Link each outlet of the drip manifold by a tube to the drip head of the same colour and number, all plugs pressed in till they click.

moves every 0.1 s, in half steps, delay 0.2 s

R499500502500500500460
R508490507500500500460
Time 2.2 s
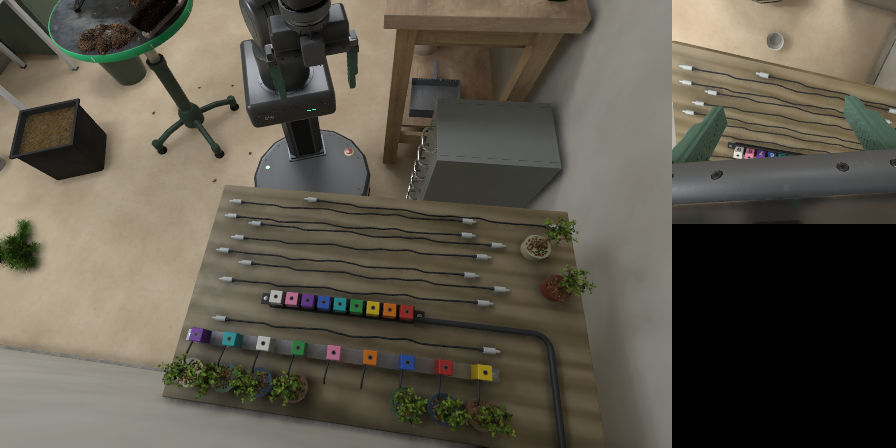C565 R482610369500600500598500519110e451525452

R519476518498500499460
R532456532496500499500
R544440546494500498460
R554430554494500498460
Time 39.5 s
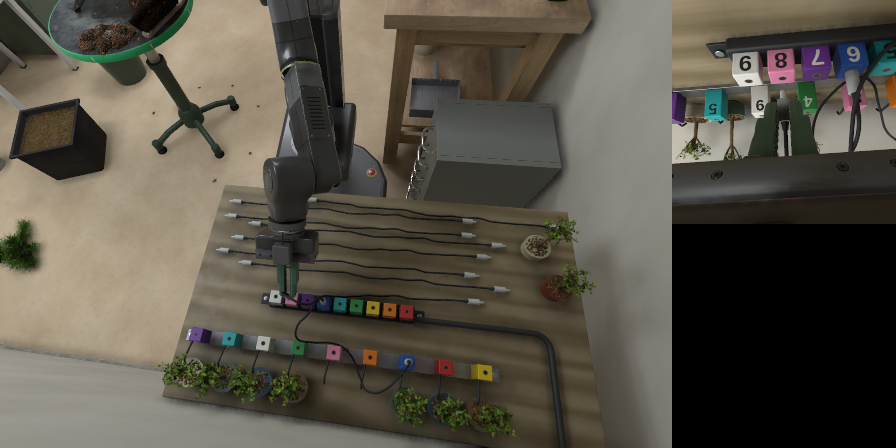C565 R464666292492571430599500489010e467586416

R500518500
R500520500
R500514500
R500516500
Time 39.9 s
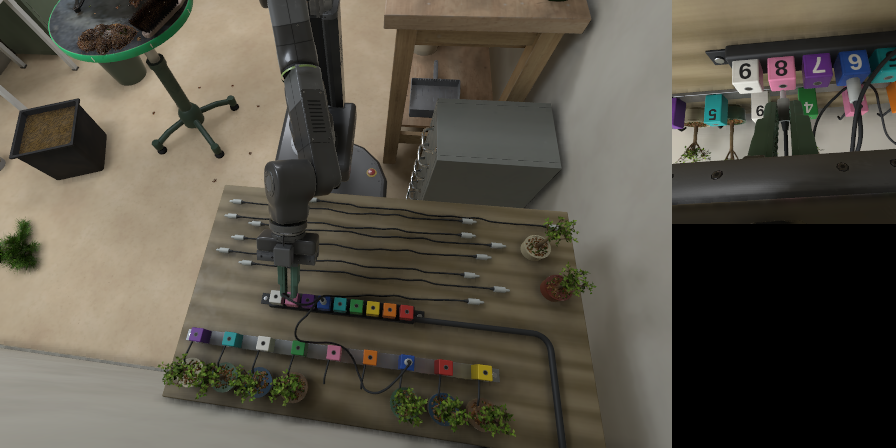C565 R464669292492571430599500489010e468586415

R500524500
R500534500
R500542500
R500550498
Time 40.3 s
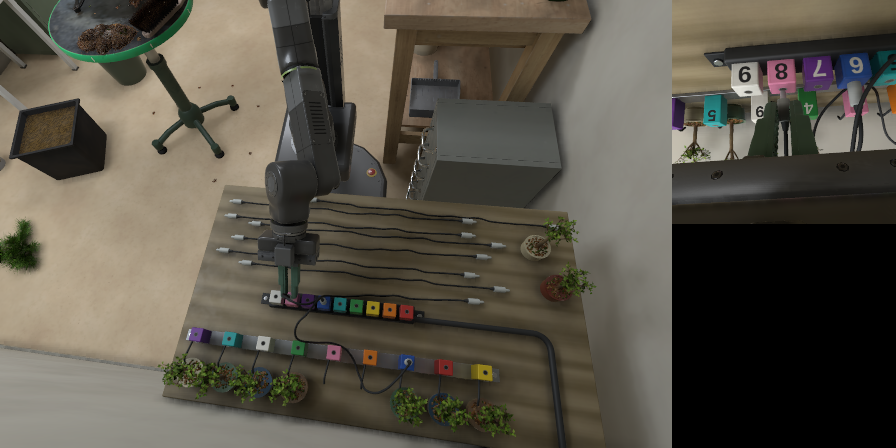C565 R464669291492569428599500489010e468587414

R500558498
R500558498512502499500
R500550500
R500546502
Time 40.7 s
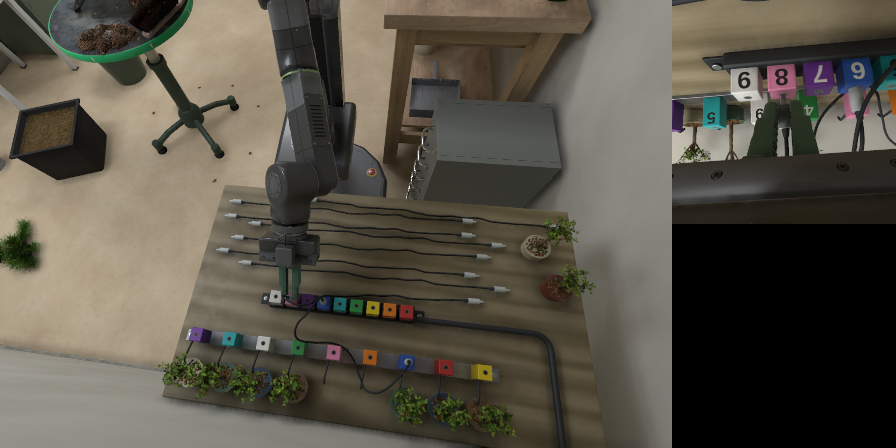C565 R464671291492567426599500489011e467587413

R500542504
R500530504
R499516506
R499506506
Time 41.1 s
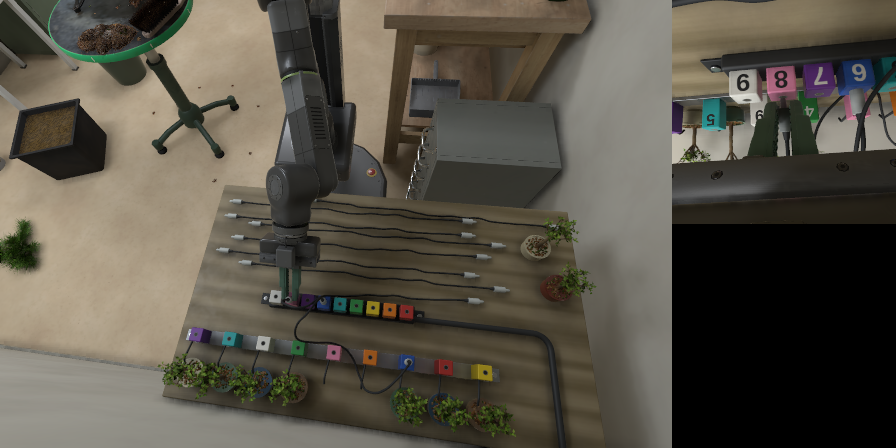C565 R464672291492567426599500489010e468587412

R501496506
R501494506
hold
hold
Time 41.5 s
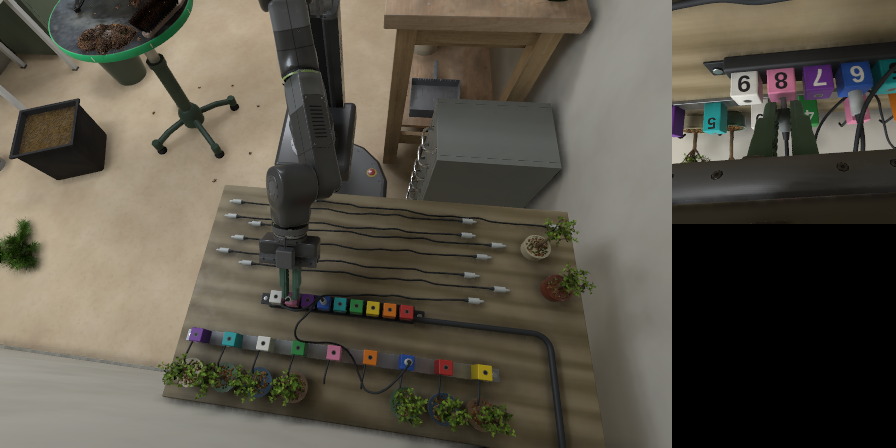C565 R464671291492571430599500488011e468587413

hold
hold
hold
hold
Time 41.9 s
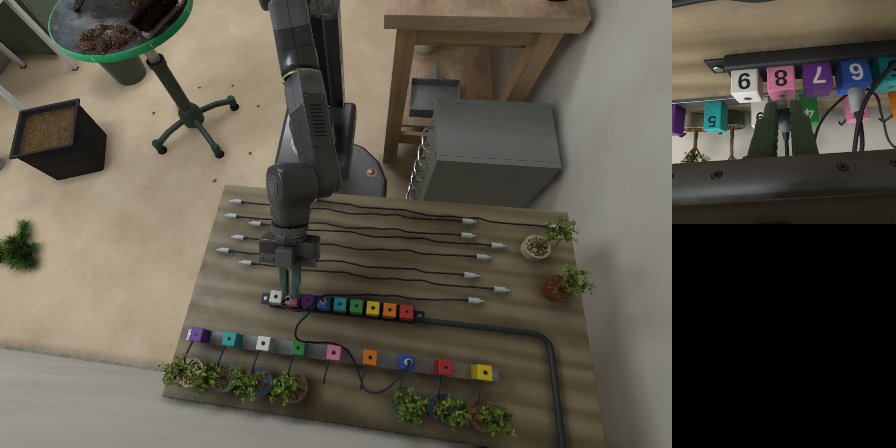C565 R464671292492571430599500488011e468587414

hold
hold
hold
hold
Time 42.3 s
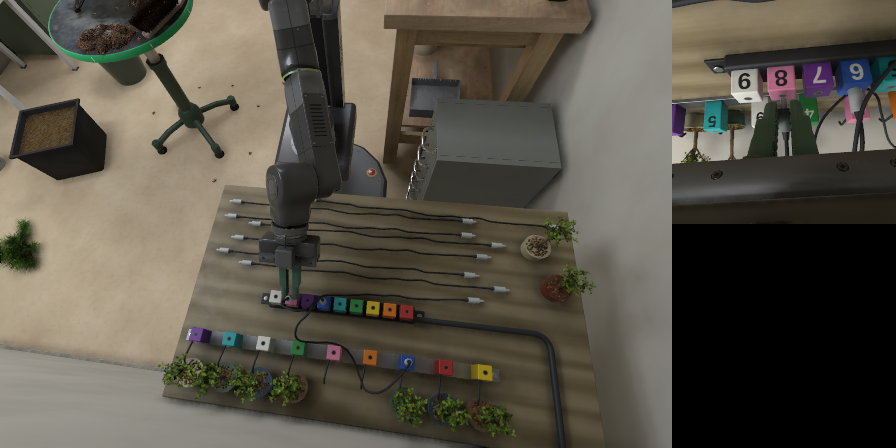C565 R464671292492571430599500488011e468587414

R500502502
R498506502
R498508500
R500506500
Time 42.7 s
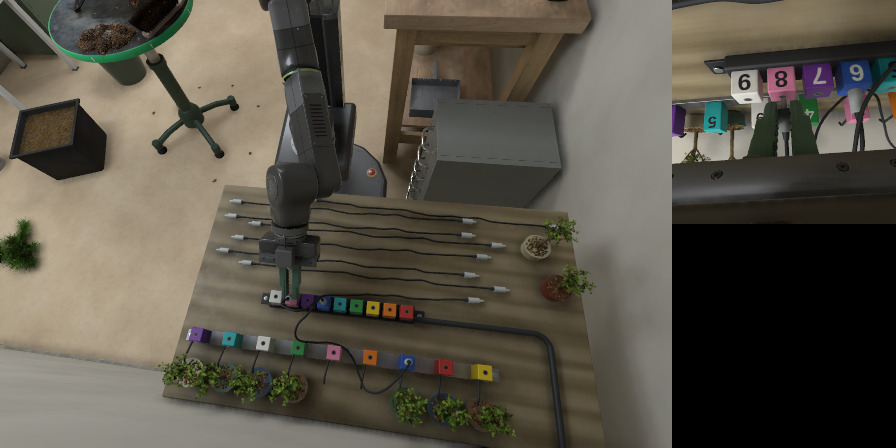C565 R464672292492571430599500488011e468587413

R500508500
R500510500
hold
hold
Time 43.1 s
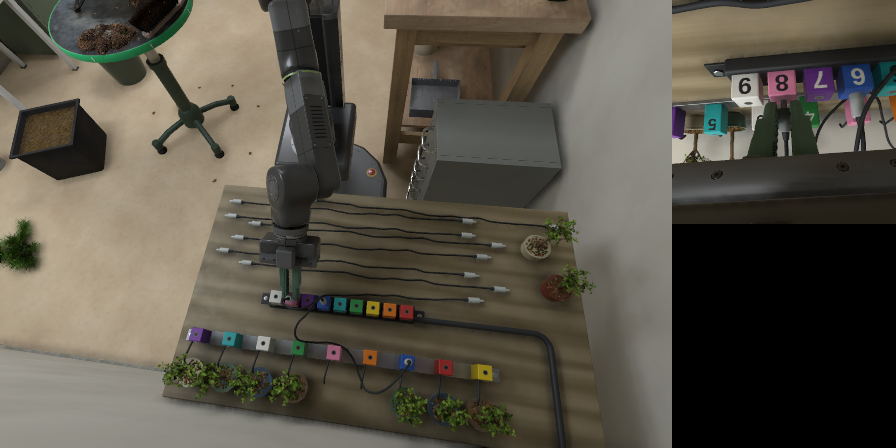C565 R464672292492570430599500488011e468587413

R498514500
R498518500
R498524500
R500528498
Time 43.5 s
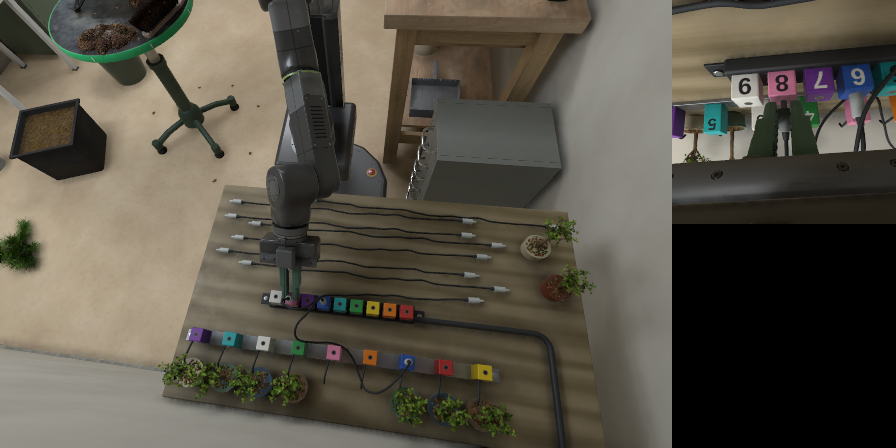C565 R464672292492570429599500489011e468587413

hold
R500524500
R500516500
R500508502
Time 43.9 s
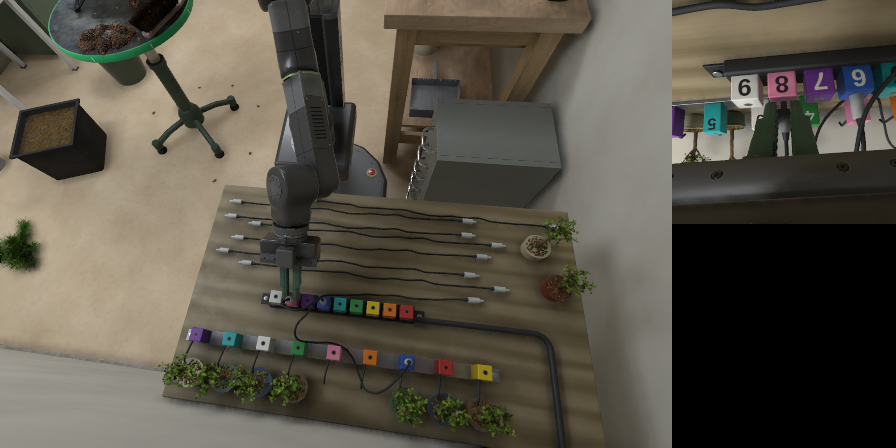C565 R464673291492569428599500489011e468587412

R500506502
hold
hold
R500502502
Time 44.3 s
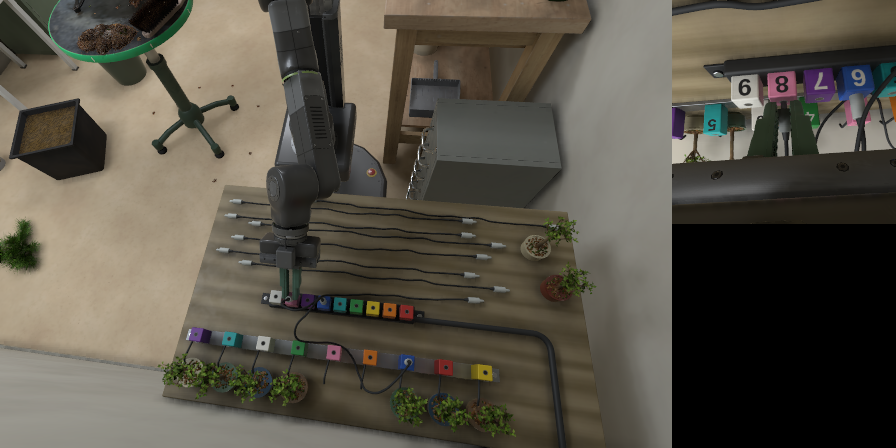C565 R464673291492570429599500488011e468587413

R500498502
R500496502
hold
hold
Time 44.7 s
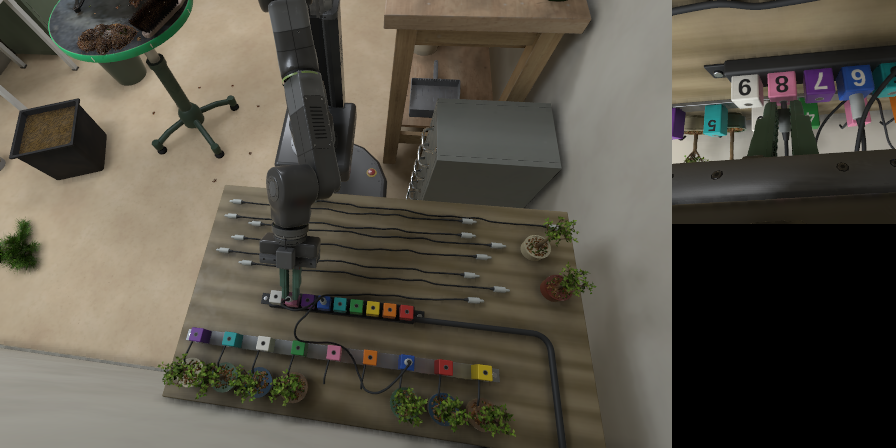C565 R464673291492571430599500488011e468587413

R500496502500500500510
R500496502500500500506
hold
hold
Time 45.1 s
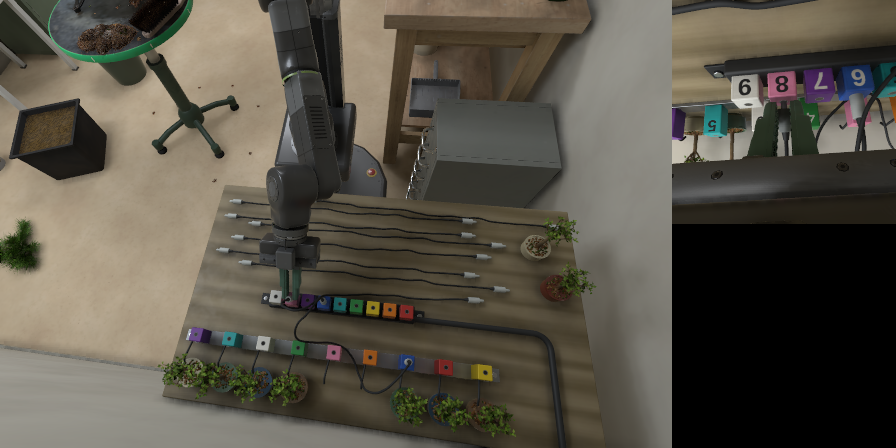C565 R464673291492571430599500488011e468587413

hold
hold
hold
hold
R500496502
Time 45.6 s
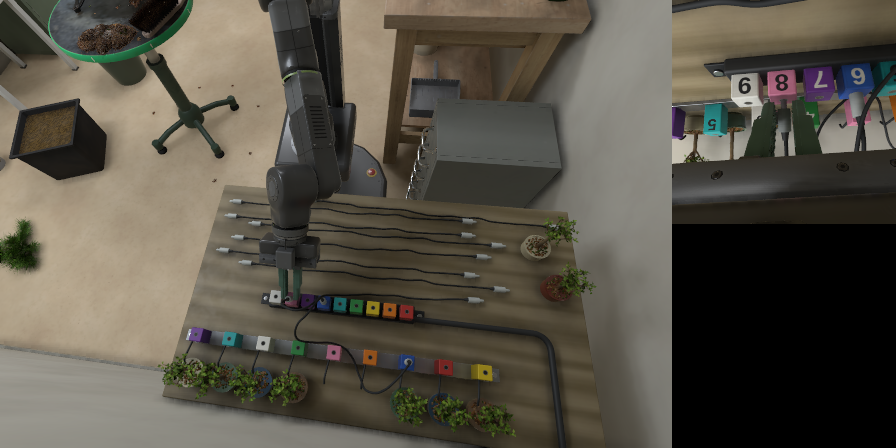C565 R464672291492571430599500488017e468587413

R500492502
R500488500
R500486500
R500490502
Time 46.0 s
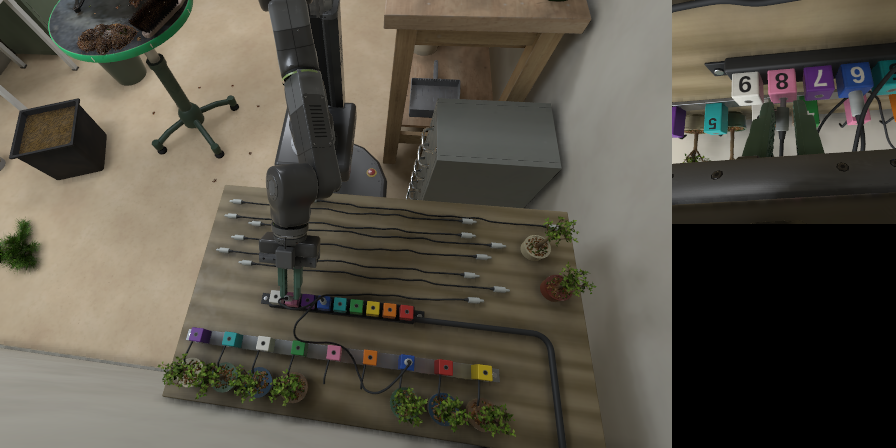C565 R464672292492571430599500488017e468587413

hold
hold
hold
R498494502
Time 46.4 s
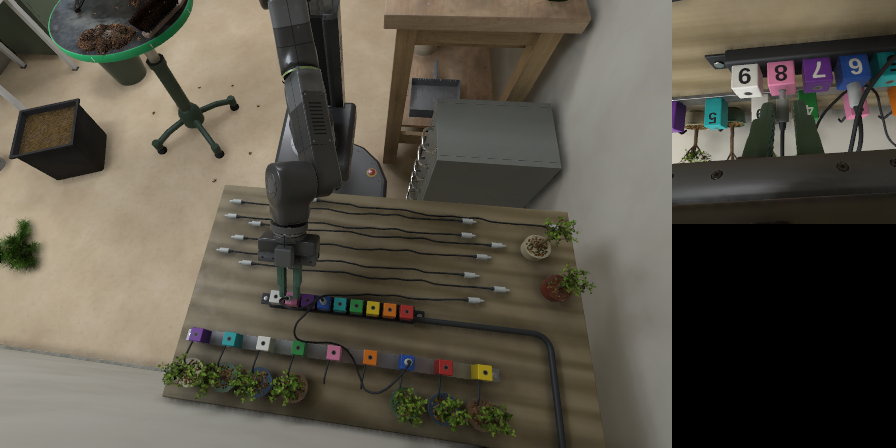C565 R464670292492571430599500488017e468587414

R498492502
hold
R500498500
hold
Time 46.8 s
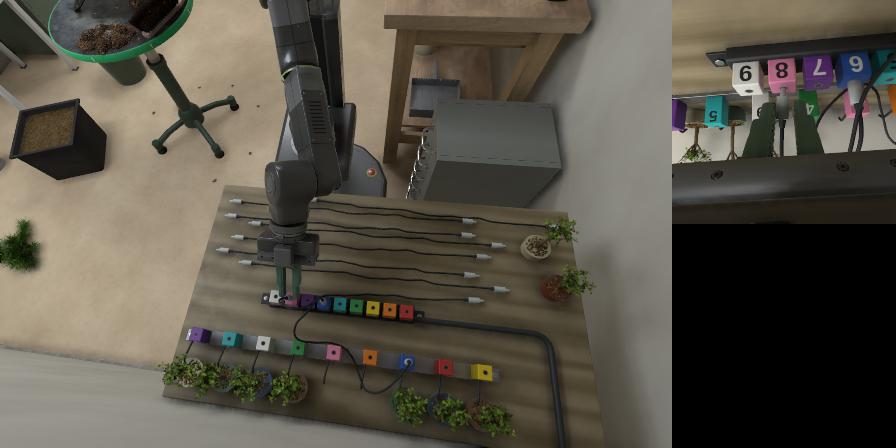C565 R463669292492571430599500488017e468587415

hold
R500498502500500500483
hold
hold
